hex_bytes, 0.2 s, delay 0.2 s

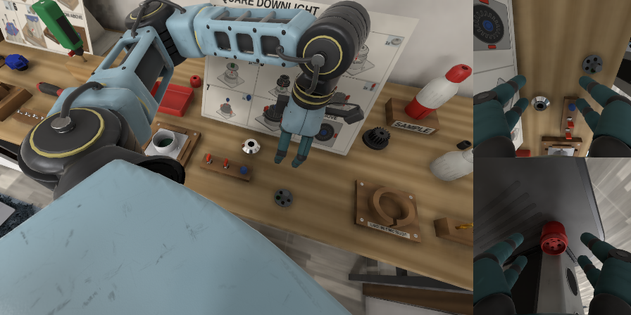R 60 869 -183, -27 96 -8, 29 0 -96, 76, tips 19 -46 131, 19 46 131, -19 46 131, -19 -46 131. L 116 358 239, 0 100 0, -26 0 -97, 70, tips 18 43 131, 19 -43 131, -19 -43 131, -19 43 131. Base. Head 43 60. Camera 1214, 0 87 50, 100 0 0

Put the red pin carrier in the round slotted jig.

7E280390780080080051F800800800800800800800800800800800800800800800800800800604800800800800800800800800800800800800800800800800800
